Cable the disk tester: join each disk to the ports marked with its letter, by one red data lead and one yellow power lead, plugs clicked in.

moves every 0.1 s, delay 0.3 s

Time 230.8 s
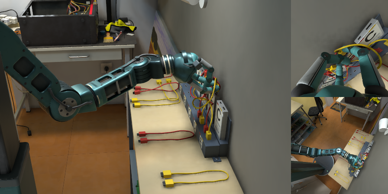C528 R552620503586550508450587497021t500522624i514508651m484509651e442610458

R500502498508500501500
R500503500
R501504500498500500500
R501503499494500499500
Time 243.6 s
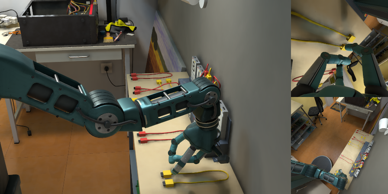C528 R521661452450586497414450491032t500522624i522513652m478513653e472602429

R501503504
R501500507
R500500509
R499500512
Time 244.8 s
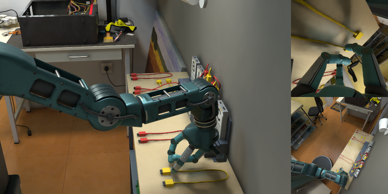C528 R521663456450587497414450491032t500522624i522513652m478513653e473600432

R495496498
R498498500
R499500500
hold
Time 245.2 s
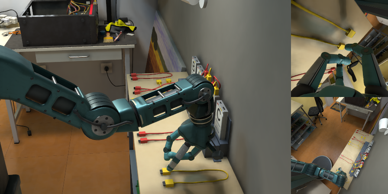C528 R517659455451587497414450491032t500522625i522513652m478513653e470605431

hold
R500506498498502499500
R501512496497503498500
R500513497
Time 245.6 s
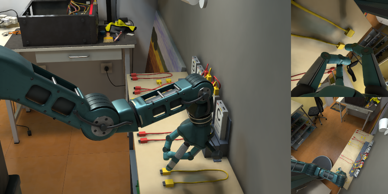C528 R517659454450587497414450491032t500522624i522513652m478513653e469605430

R500510499
R500507500
R500505500
hold
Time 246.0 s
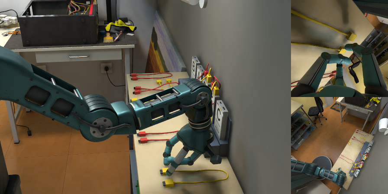C528 R517663453451587496413451495032t500522625i522513652m478513653e469606430

hold
hold
Ri487492500m515491498
Ri479488490m521488489
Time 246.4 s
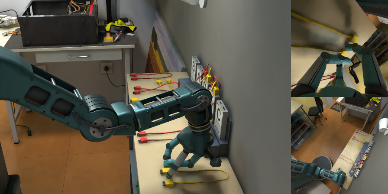C528 R517665453451587496413451495032t500522624i522513652m478513653e468606430

Ri478487488m522487487
Ri478487486m522487486
Ri478487486m522488486
Rm521488485
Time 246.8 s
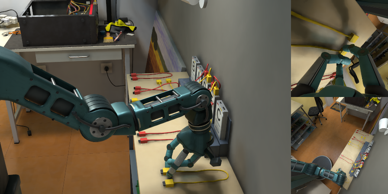C528 R517665453452587496413451495022t500522624i516509652m485509652e469606430

hold
hold
Rm521488486
hold
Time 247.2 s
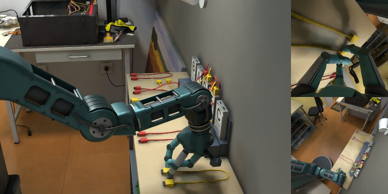C528 R517665453451587496413451495021t500522625i516509652m486508650e468606430

hold
R500495500
R500489500500501498500
R500477501501502493500
R498467501502502489500
R496459501503502485500
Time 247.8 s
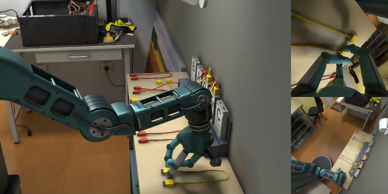C528 R517665453451587496413451495021t500522624i516509652m486508650e468606430

R495456502503502482500
R495455503502501481500
R496455504502501482500
R496456505503501482500
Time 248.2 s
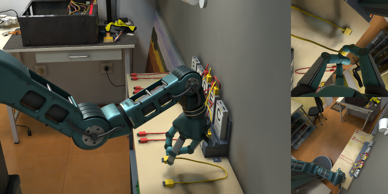C528 R517652454465594499406465496021t500522624i516509652m486508650e463612429

R495456506503501482500
R494457507503502482500
R494457509503502482500
R494458510503503482500
